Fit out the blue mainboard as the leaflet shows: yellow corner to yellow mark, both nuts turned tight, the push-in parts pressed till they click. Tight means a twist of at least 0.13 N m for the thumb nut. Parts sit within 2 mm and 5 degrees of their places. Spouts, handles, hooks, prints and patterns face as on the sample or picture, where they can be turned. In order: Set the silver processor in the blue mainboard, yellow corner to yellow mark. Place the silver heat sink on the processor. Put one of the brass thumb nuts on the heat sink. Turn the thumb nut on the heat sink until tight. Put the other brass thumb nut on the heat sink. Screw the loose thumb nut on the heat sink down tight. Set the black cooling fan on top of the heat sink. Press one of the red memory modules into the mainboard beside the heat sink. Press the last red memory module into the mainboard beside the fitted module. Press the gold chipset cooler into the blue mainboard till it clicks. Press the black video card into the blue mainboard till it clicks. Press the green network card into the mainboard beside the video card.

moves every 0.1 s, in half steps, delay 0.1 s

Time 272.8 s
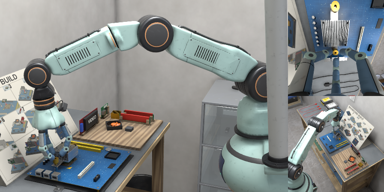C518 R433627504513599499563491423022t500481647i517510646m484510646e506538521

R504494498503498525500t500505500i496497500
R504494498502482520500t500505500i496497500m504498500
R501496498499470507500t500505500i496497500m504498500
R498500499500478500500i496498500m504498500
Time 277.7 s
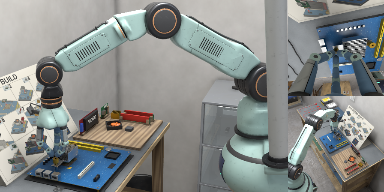C518 R433626503500600500587500549004t500490647i509505647m491505647e511529521

R501502498500414500500
R500500500500396500500
R500500500503390500500
R500500500503390500500
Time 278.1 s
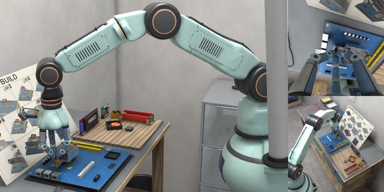C518 R433627503500600500551500586004t500490647i509505647m491505647e511530521

R500500500500390500500
R500500500500390500500
R500500500500390500500
R500500500501392498500
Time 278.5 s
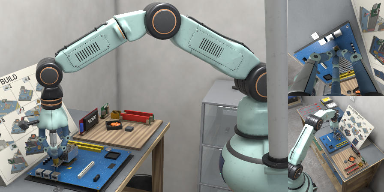C518 R433627503500600500471500596004t500490647i509505647m491505647e511529521

R500500500503392500500
R500500500502390501500
R500500500500390500500
R500500500501390498500
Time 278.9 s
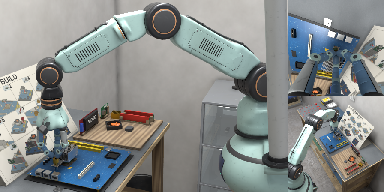C518 R433627503500600500411500545004t500490647i509505647m491505647e511529521

R500502500501390498500
R500500500500390500500
R500500500502390501500
R500500500502392501500
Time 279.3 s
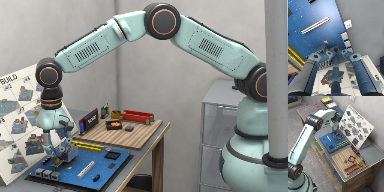C518 R433627503500600500406500465004t500490647i509505647m491505647e511530521

R500500500503390500500
R500500500501390498500
R500500500501390498500
R500500500502390501500
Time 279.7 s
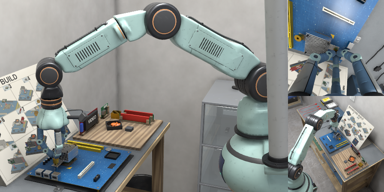C518 R433627503500600500461500408004t500490647i509505647m491505647e511530521

R500500500502390501500
R500500500501390498500
R500502500501390498500
R500500500500390500500
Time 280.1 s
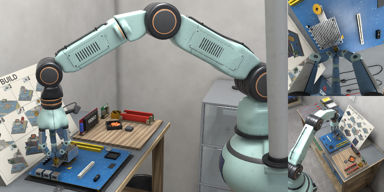C518 R433627503500600500541500409004t500490647i509505647m491505647e511530521

R500500500502390501500
R500500500502392501500
R500502500500398500500
R500508500500434500500
